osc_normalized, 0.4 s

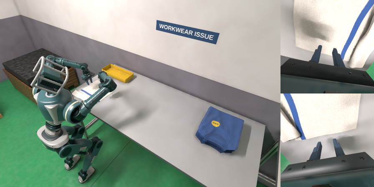R 471 -76 876, 4 -1 -100, 100 -1 4, 38. L 472 167 875, 7 -1 -100, -100 0 -7, 36. Base. Camera -340 -1067 1923, 62 43 -66, 58 -82 0

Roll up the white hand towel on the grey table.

[0.423, 0.140, -0.068, 0.010, 0.075, 0.001, 0.19, 0.434, 0.146, -0.066, 0.009, 0.072, 0.000, 0.35, 0.000, 0.000, 0.000]
